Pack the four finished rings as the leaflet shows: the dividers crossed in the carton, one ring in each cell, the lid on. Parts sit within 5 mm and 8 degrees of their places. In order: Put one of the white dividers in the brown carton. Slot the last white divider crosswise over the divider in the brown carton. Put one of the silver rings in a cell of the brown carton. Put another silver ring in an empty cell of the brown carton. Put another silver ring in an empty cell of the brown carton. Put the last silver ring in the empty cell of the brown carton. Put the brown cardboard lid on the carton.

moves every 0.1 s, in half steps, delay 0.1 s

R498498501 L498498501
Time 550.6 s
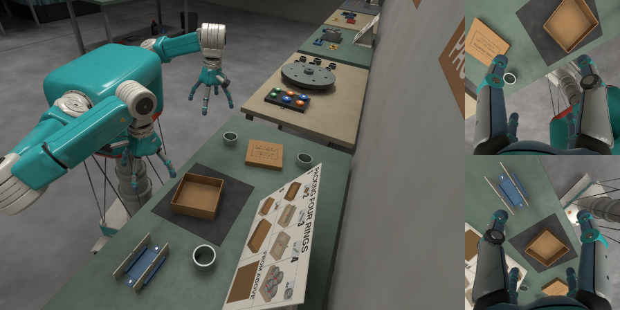C540 R455626380499600500523500597126t500427623i572500623m500572623r428500623e403598338 L494608451500600500478500403126t500573623i573500623m500427623r427500623e487577519

R498490501 L498490501
R498478501e503488501 L498476501e498480501
R498460501e504474500 L496460500e496460500
R498448501e504464500 L496448500e494450501
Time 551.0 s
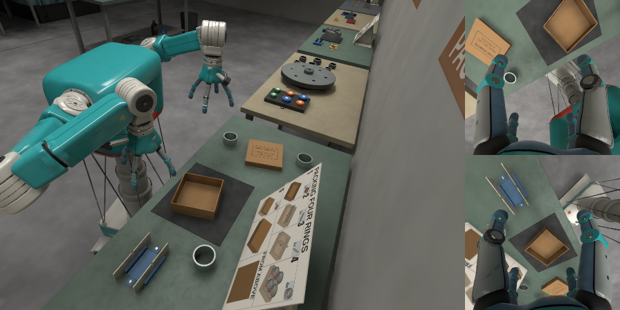C540 R455621380499600500523500597126t500427623i572500623m500572623r428500623e404595338 L494604451500600500477500403126t500573623i573500623m500427623r427500623e487573519

R496442502e507462501 L498442501e492448498
R498446501e505462502 L500446500e493452499
R499456498e503466501 L498458501e496458500
R497462499e503468501 L498462501e498462501
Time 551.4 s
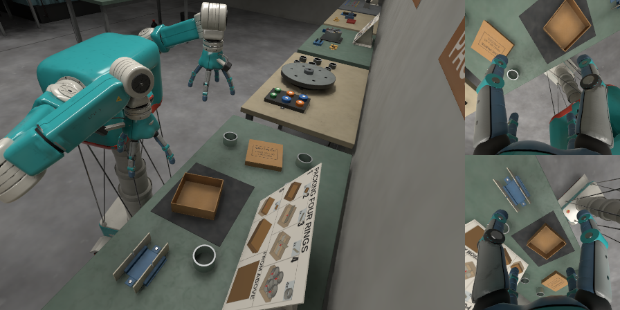C540 R455611380499600500523500597126t500427623i572500623m500572623r428500623e405587339 L494593451500600500478500403126t500573623i573500623m500427623r427500623e485562519

R498462501e502468499 L498462501e500462500
R499472503e499470498 L498472501e504468503
Re500486500
hold
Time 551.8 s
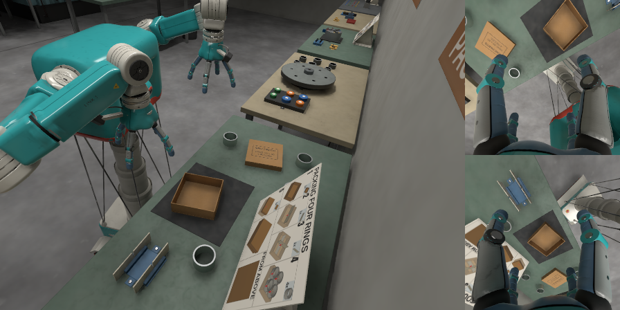C540 R455606380499600500523500597126t500427623i572500623m500572623r428500623e405582339 L494588451500600500477500403126t500573623i573500623m500427623r427500623e486556519

R499496498
L499492498
hold
B501500498
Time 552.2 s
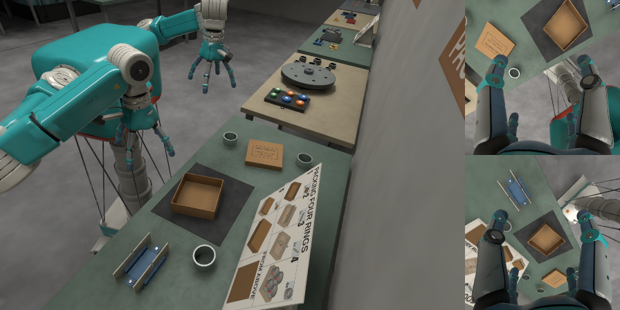C540 R455606380499600500523500597126t500427623i572500623m500572623r428500623e405582339 L494588451500600500478500403126t500573623i573500623m500427623r427500623e486556519

B507500489
B516500474
R502498499 B525499457
R501500497 L503500496 B532498443
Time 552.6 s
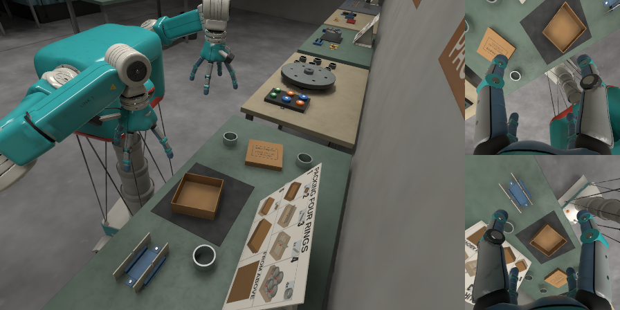C540 R454605375499600500529500596126t500427623i572500623m500572623r428500623e402582337 L498588444500600500471500404126t500573623i573500623m500427623r427500623e494556512

B538496434
R497496499 L497496499 B542494435
B543492442
B540491451
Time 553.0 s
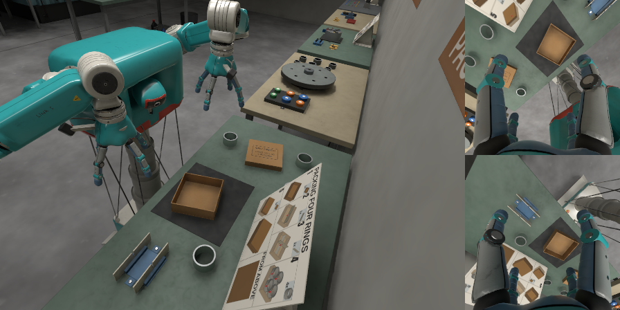C540 R444606361499600500551500586126t500427623i572500623m500572623r428500623e384582336 L502588417500600500450500413126t500573623i573500623m500427623r427500623e514556485

B534490464
B527488478
R498496501 B518487493
R499496503 L499496503 B508485509
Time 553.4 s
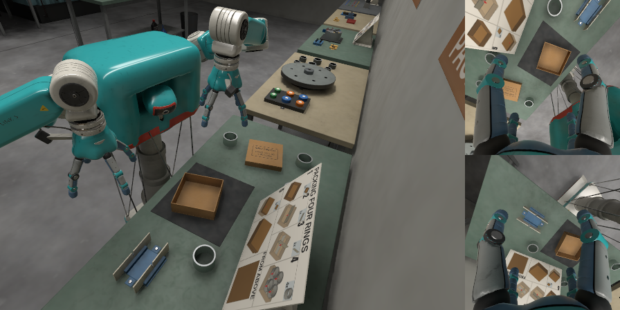C540 R440606353499600500561500579126t500427623i572500623m500572623r428500623e377582337 L505588401500600500439500421126t500573623i573500623m500427623r427500623e525556467

hold
R497496506
L495498503
hold
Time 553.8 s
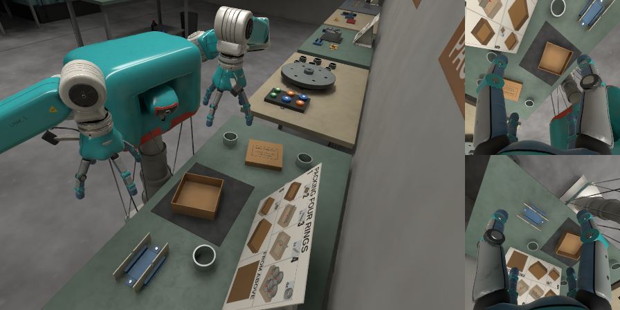C540 R443605353499600500559500581126t500427623i572500623m500572623r428500623e381582335 L506588403500600500441500419126t500573623i573500623m500427623r427500623e525556470

hold
L501496502
hold
hold
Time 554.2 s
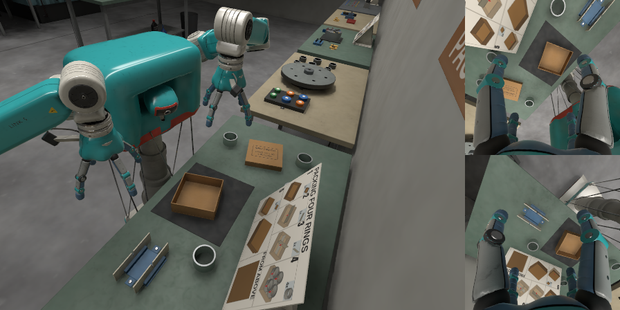C540 R443606353499600500559500581126t500427623i572500623m500572623r428500623e381582335 L507588403500600500442500419126t500573623i573500623m500427623r427500623e525556470

hold
R507524492500510500500t500503500i497500500m500497500r503500500e488494504 L513516525t500497500i496500500m500504500r504500500e526496527 B500500500
R515554481500520500500t500512500i489500500m500489500r511500500e482490505 L526536548t500488500i488500500m500512500r512500500e552504549
R520572473500526500500i488500500m500488500r512500500e486500503 L534548568t500488500i488500500m500512500r512500500e565516562
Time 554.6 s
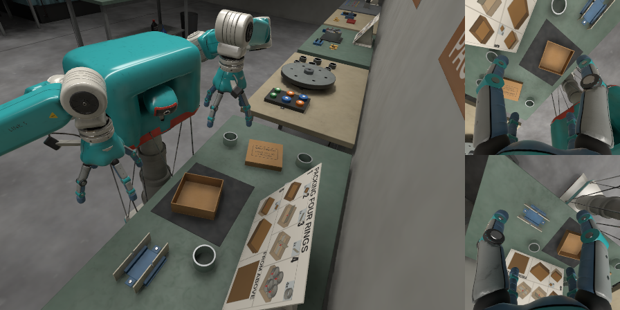C540 R444612351499600500565500576123t500432624i568500624m500568624r432500624e379581336 L509592408500600500441500419123t500568624i568500624m500432624r432500624e530556475

R526582468499528498500t500510499i489500499m500489499r511500499e497516499 L541554571t500490500i489500500m500511500r511500500
R527588465499530498500t500507499i490500499m500490499r510500499e504536495 L543558572t500493500i489500500m500511500r511500500
R523586467499530498500t500506500i489500500m500489500r511500500e511542494 L540558574t500495500i489500500m500511500r511500500
R522584470500530500500t500505500i488500500m500488500r512500500e512542493 L538556575t500495500i489500500m500511500r511500500
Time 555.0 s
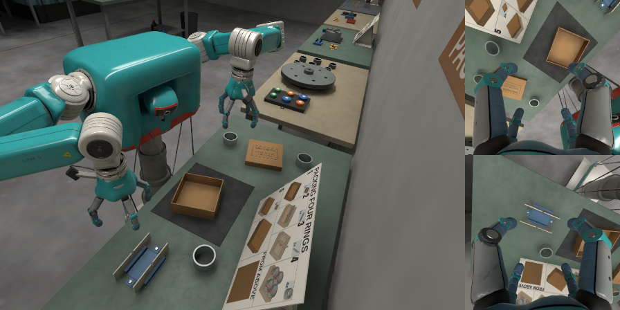C540 R450631344499600500580500561096t500444623i554500623m500554623r446500623e380588335 L518605424500600500441500419096t500556624i553500624m500447624r447500624e544563490

R524586469500530500500t500505500i488500500m500488500r512500500 L538556575t500494500i489500500m500511500r511500500
R525588466499530498500t500507500i488500500m500488500r512500500 L542558573t500493500i489500500m500511500r511500500
R525582466499530498500t500508500i488500500m500488500r512500500 L541554571t500492500i488500500m500512500r512500500
R522576473499528498500t500509500i488500500m500488500r512500500 L538556575500500500500t500491500i488500500m500512500r512500500
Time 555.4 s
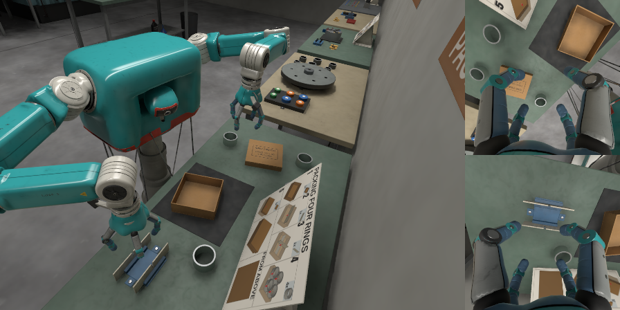C540 R456650336499600500591500541075t500452623i540500623m500540623r460500623e384597334 L527618439500600500441500419076t500548624i541500624m500459624r459500624e552571507

R517562477499524498500t500509500i488500500m500488500r512500500 L540556574t500491500i488500500m500512500r512500500
R509534486t500512500i488500500m500488500r512500500 L540558574t500489500i487500500m500513500r513500500
R502508495500504500500t500512500i490500500m500490500r510500500 L540558574t500488500i492500500m500508500r508500500
Rt500512500i495500500m500495500r505500500 L541558576t500487499i494500499m500506499r506500499
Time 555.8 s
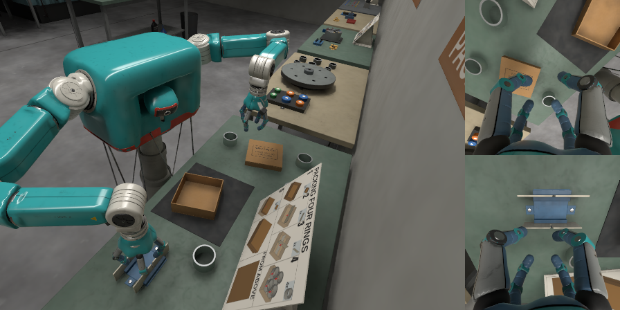C540 R458659333500600500595500531048t500465623i527500623m500527623r473500623e386602334 L535632455500600500441500419049t500536624i527500624m500473624r473500624e555578525

R499496503t500512500i496500500m500496500r504500500 L540556574t500487499i496500499m500504499r504500499
Rt500503499i494500498m500494498r506500498 L536550567t500494498i488500496m500512496r512500496
Rt500510496i482500492m500482492r518500492 L529542555t500498500i498500500m500502500r502500500
Rt500501499i498500499m500498499r502500499 L517524532t500496499i494500498m500506498r506500498
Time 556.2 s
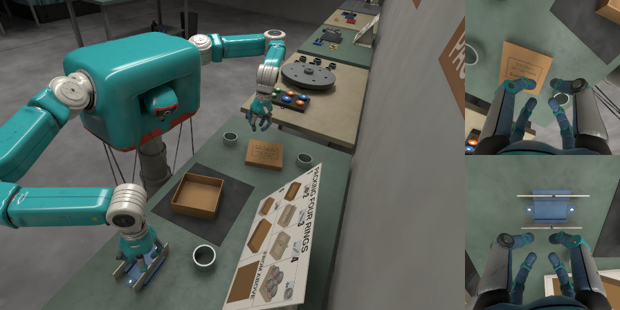C540 R458659333500600500595500531030t500475622i518500621m500518621r482500621e386602334 L543643469500600500441500419031t500525622i519500622m500481622r481500622e554583540

Rt500509498i492500497m500492497r508500497 L504506512t500487495i486500493m500514493r514500493
Rt500498502i509500504m500509504r491500504 Lt500500501i501500500m500499500r499500500
Rt500500501i501500501m500501501r499500501 L498494501t500497499i495500498m500505498r505500498
Rt500497502i508500503m500508503r492500503 Lt500505503i510500505m500490505r490500505
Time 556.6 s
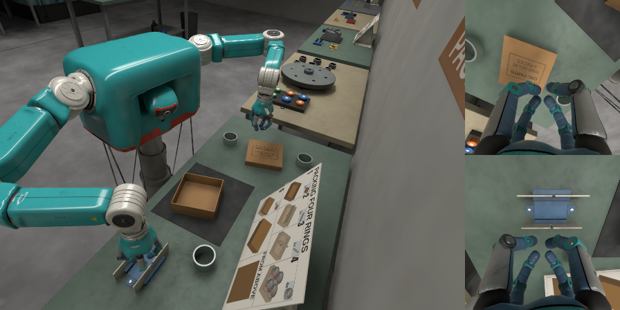C540 R458659333500600500595500531026t500478622i518500622m500518622r482500622e386602334 L544644471500600500441500419022t500520622i515500620m500485620r485500620e554583542

hold
R498494501
R498492501 L498492501i504500501m500496501r496500501
hold
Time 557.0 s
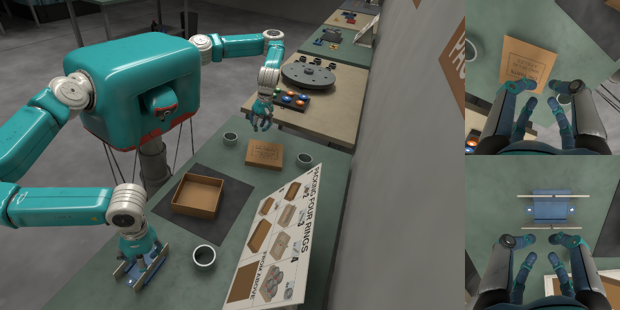C540 R458659333500600500595500531032t500477623i522500623m500522623r478500623e386602334 L544644471500600500441500419031t500522623i522500623m500478623r478500623e554583542

hold
R498496501
hold
R498506501 L500496500
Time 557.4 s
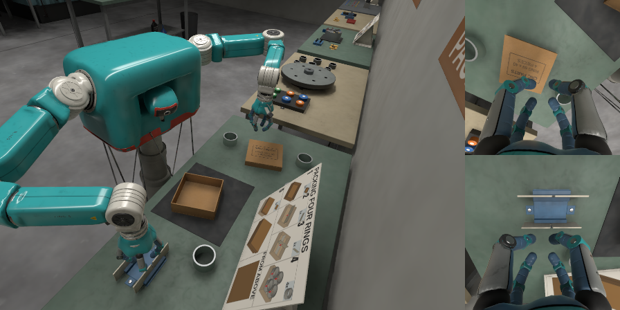C540 R458659333500600500595500531032t500477623i523500623m500523623r477500623e386602334 L544644471500600500441500419032t500522623i523500623m500477623r477500623e554583542

R495532498
R491560496
R491576496
R494574497499500498500
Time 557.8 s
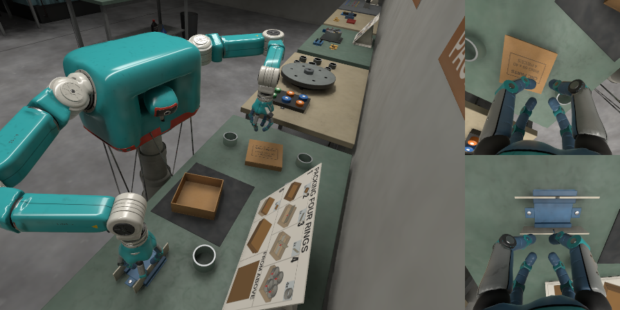C540 R457670332500600500595500531032t500477623i523500623m500523623r477500623e386607335 L544644471500600500441500419032t500522623i523500623m500477623r477500623e554583542

R497560499
R498538501
R498516501
hold
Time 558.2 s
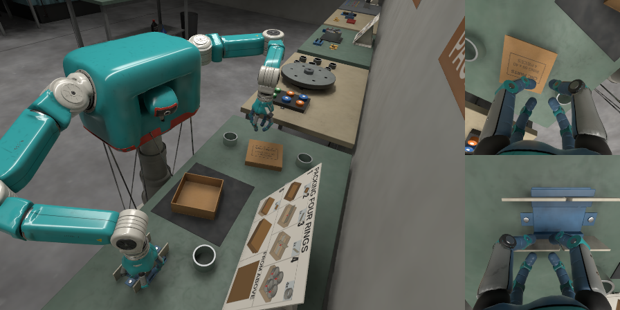C540 R456680332500600500595500531032t500477623i523500623m500523623r477500623e386612336 L544644471500600500441500419032t500522623i523500623m500477623r477500623e554583542

hold
Rt500505500i495500500m500495500r505500500
hold
Rt500505500i495500500m500495500r505500500
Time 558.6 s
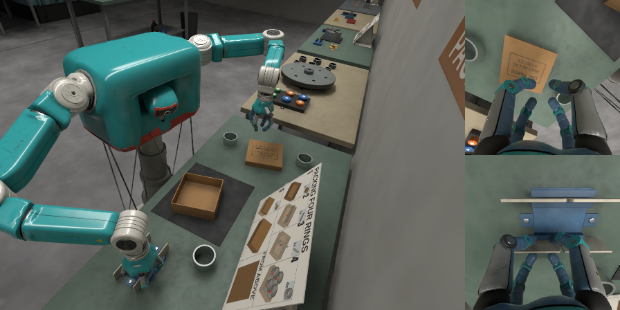C540 R456680332500600500595500531026t500480623i520500623m500520623r480500623e386612336 L544644471500600500441500419032t500522623i523500623m500477623r477500623e554582542

Rt500505500i495500500m500495500r505500500
Rt500505500i495500500m500495500r505500500
Rt500505500i495500500m500495500r505500500
Rt500505500i495500500m500495500r505500500
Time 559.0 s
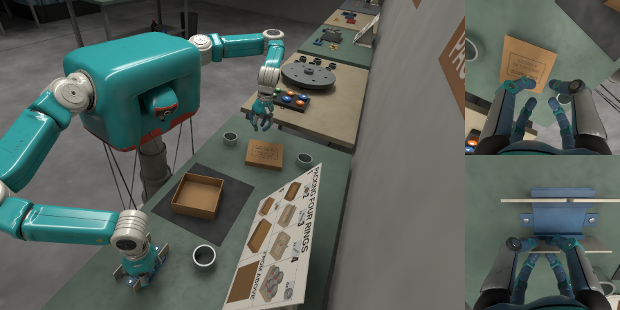C540 R456680332500600500595500531015t500486623i515500623m500515623r485500623e386612336 L544644471500600500442500419032t500522623i523500623m500477623r477500623e554583542

Rt500505500i495500500m500495500r505500500
Rt500505500i494500500m500494500r506500500
Rt500505500i494500500m500494500r506500500
Rt500500499i494500500m500498500r501500500
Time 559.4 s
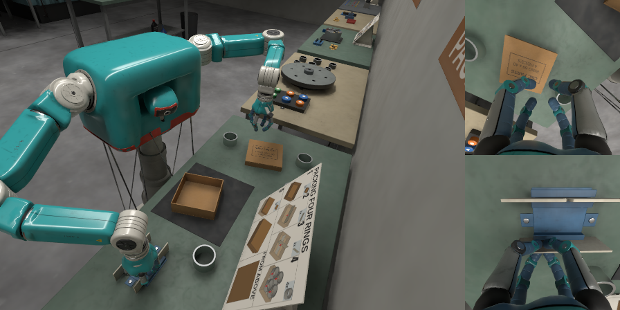C540 R456680332500600500595500531006t500491624i510500624m500510624r490500624e386612336 L544644471500600500442500419032t500522623i523500623m500477623r477500623e554583542

Rt500508495i489500493m500488493r512500493
Rt500517488i476500481m500475481r525500481
Rt500525482i467500469m500466470r534500470
Rm500467470
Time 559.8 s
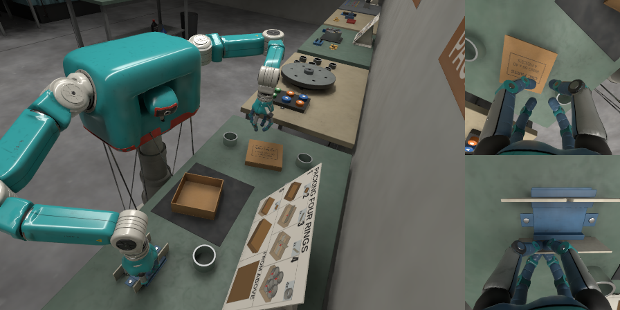C540 R456680332500600500595500531001t500493622i507500623m500508623r492500622e386612336 L544644471500600500442500419032t500522623i523500623m500477623r477500623e554583542

R500490500m500468471
R500468500t500522483
R499442503
R502420512500498500500
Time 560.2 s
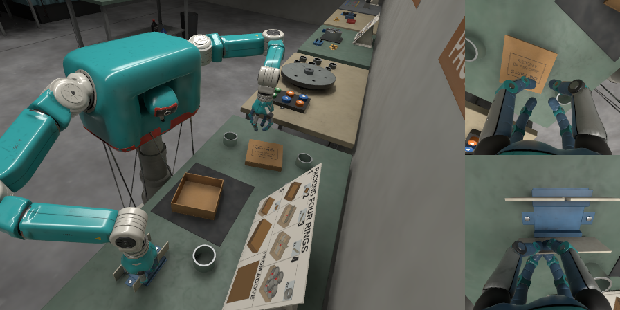C540 R456674332500600500595500531001t500493622i507500623m500507622r492500622e385609335 L544644471500600500442500419032t500522623i523500623m500477623r477500623e554583542

R509412525498494501500
R521430552500490500500
R532454576500490500500
R538478588501490502500
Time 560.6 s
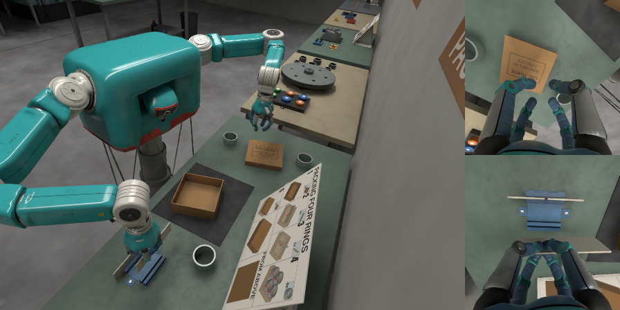C540 R461660343501600500593500537001t500493622i507500623m500507622r492500622e389605334 L544644471500600500442500419032t500522623i523500623m500477623r477500623e554582542

R540490592501488502500
R541496594500488500500
R540496595500488500500
R540496595500490500500
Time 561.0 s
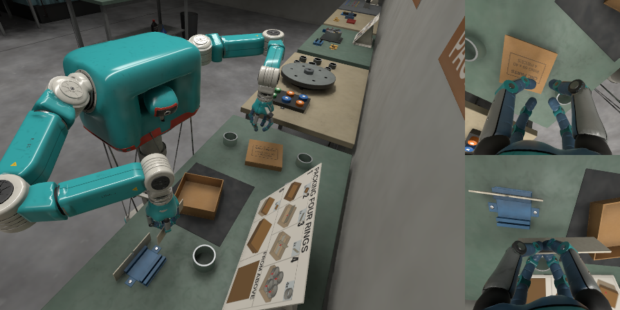C540 R470659362500600500590500545001t500493622i507500623m500507622r492500622e404610335 L544644471500600500442500419032t500522623i523500623m500477623r477500623e554583542

R540496595502490499500
R540496595502488499500
R541498594500488500500
R540502592500490500500
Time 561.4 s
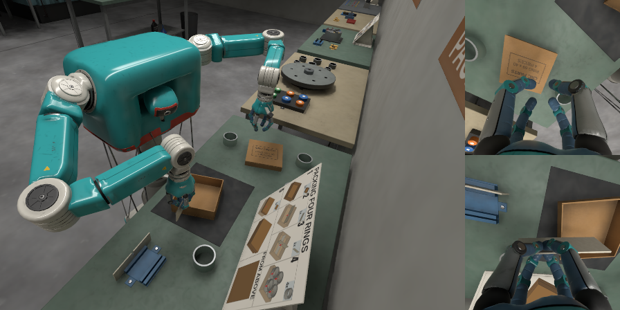C540 R479659382500600500586500552001t500493622i507500623m500507622r492500622e421615341 L544644471500600500442500419032t500522623i523500623m500477623r477500623e554582542

R539504590500490500500
R534510580500492500500
R525512564
R514506534
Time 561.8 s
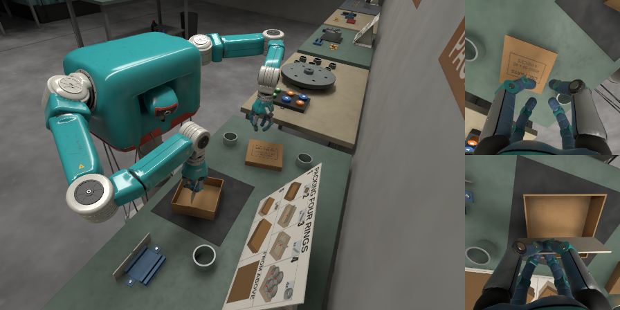C540 R486662399500600500583500556001t500493622i507500623m500507622r492500622e436619349 L544644471500600500442500419032t500522623i523500623m500477623r477500623e554582542

hold
R498496501
hold
R498498501
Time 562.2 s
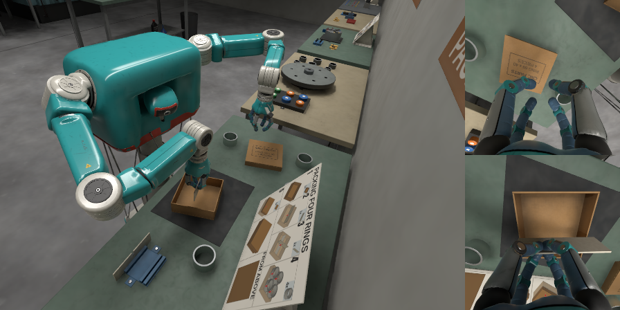C540 R487662401500600500583500556001t500493622i507500623m500507622r492500622e437619350 L544644471500600500442500419032t500522623i523500623m500477623r477500623e554582542

R497502499504500498500
R495506498
R495506498504498498500
R496506497505498497500
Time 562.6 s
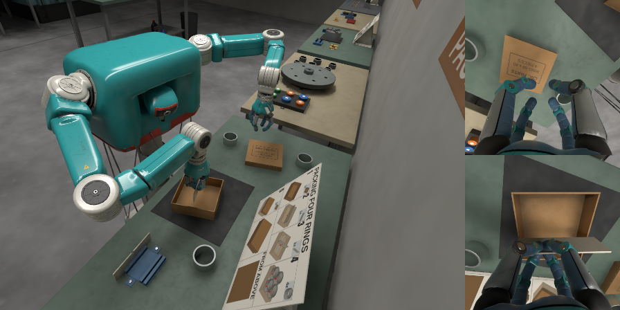C540 R486664400501600502582498557001t500493622i507500623m500507622r492500622e435621349 L544644471500600500442500419032t500522623i523500623m500477623r477500623e554583542

R496508497505500497500
R494508497505500497500t500521484i467500470m500467470r532500472
R495508498505500497500
R497506499
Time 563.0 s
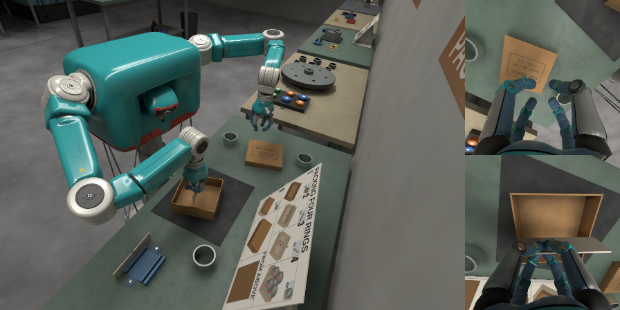C540 R486666400503600507582494557001t500493622i507500623m500507622r492500622e432622348 L544644471500600500442500419032t500522623i523500623m500477623r477500623e554583542

R497508499502500499500
R499508498
R498506496
R499502498
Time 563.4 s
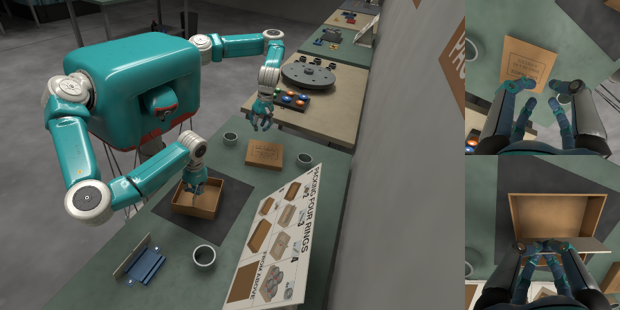C540 R485669399503600508582493557001t500493622i507500623m500507622r492500622e430624348 L544644471500600500442500419032t500522623i523500623m500477623r477500623e554583542

R498502501497500499500
R499504503496500500500
R500504504494500501500
R500506504494500501500
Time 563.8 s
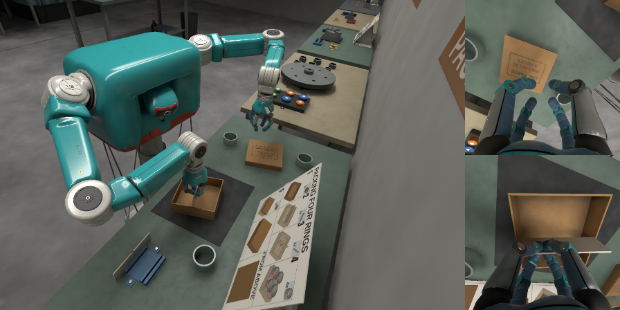C540 R486670399503600505582495557001t500493622i507500623m500507622r493500622e431624349 L544644471500600500442500419032t500522623i523500623m500477623r477500623e554583542

R499506503
R498508501
R498508501
R499508503
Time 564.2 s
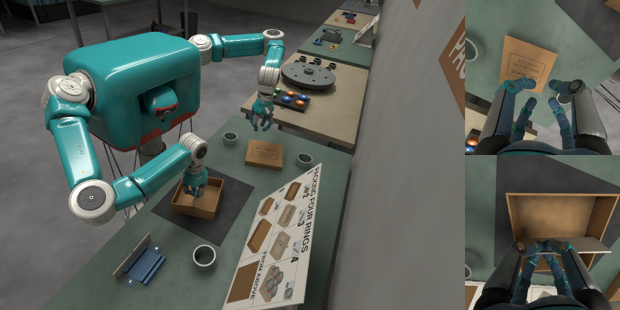C540 R486672399503600503582496557001t500493622i507500623m500507622r493500622e431625349 L544644471500600500442500419032t500522623i523500623m500477623r477500623e554583542

R499508503
R498508501
R498508501
R498508501
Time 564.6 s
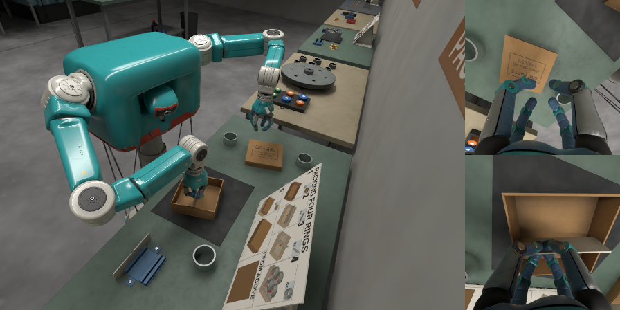C540 R486675400503600503582496557001t500493622i507500623m500507622r493500622e431626350 L544644471500600500442500419032t500522623i523500623m500477623r477500623e554583542

R498508501
R498508501
R500508500
R500508500
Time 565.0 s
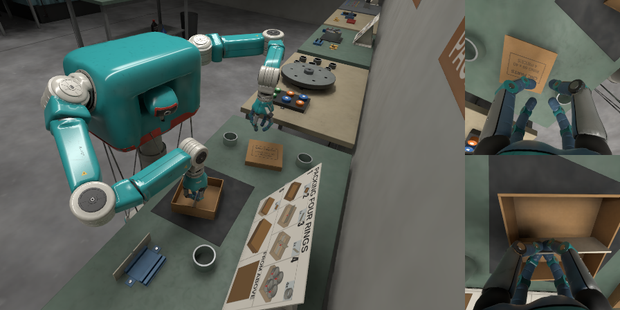C540 R485677400503600503582496557001t500493622i507500623m500507622r493500622e431627350 L544644471500600500442500419032t500522623i523500623m500477623r477500623e554583542

R498508501
R498506501
R498502501
R498500501
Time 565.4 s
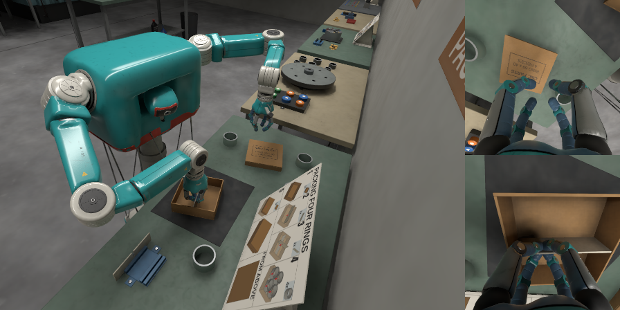C540 R486679400503600503582496557001t500493622i507500623m500507622r493500622e430628350 L544644471500600500442500419032t500522623i523500623m500477623r477500623e554583542

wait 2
Rt500518487i470500474m500471475r528500478
Rt500508495i486500491m500486491r513500492
Rt500499500i501500500m500501500r499500500
Rt500498500i502500500m500502500r498500500
